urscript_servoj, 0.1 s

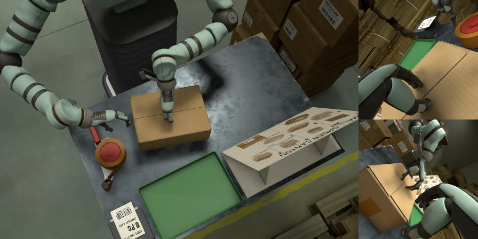R joints 18 57 -15 103 -96 66 95, 449 -245 968, 28 27 -92, 19 92 33, 50, tips 12 8 105, 18 71 105, 4 70 105. L joints 56 15 -63 94 50 -98 94, 456 -70 916, 1 -1 -100, -96 28 -1, 30, tips 14 -22 104, 17 -61 105, 4 -70 105. Torso joints 316. Base. Camera 912 -281 2092, -32 19 -93, 46 89 2
servoj([0.3105, 0.9935, -0.2664, 1.8022, -1.6815, 1.1533, 1.6630]) # right
rq_move(96) # right
set_thumb([0.012, 0.008, 0.105]) # right
set_index([0.018, 0.071, 0.105]) # right
set_middle([0.004, 0.070, 0.105]) # right
servoj([0.9763, 0.2584, -1.0944, 1.6412, 0.8733, -1.7023, 1.6331]) # left
rq_move(159) # left
set_thumb([0.014, -0.022, 0.104]) # left
set_index([0.017, -0.061, 0.105]) # left
set_middle([0.004, -0.070, 0.105]) # left
set_torso([0.316])
set_base([0.000, 0.000, 0.0000])

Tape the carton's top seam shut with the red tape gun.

servoj([0.1165, 1.0474, -0.1567, 1.9551, -1.6991, 1.0297, 1.5676]) # right
rq_move(97) # right
set_thumb([0.013, 0.008, 0.104]) # right
set_index([0.018, 0.070, 0.105]) # right
servoj([0.9711, 0.2576, -1.1037, 1.6337, 0.8580, -1.6899, 1.6320]) # left
rq_move(91) # left
set_thumb([0.013, -0.008, 0.105]) # left
set_index([0.017, -0.073, 0.105]) # left
set_middle([0.004, -0.074, 0.104]) # left
set_base([0.000, 0.000, 0.0001])
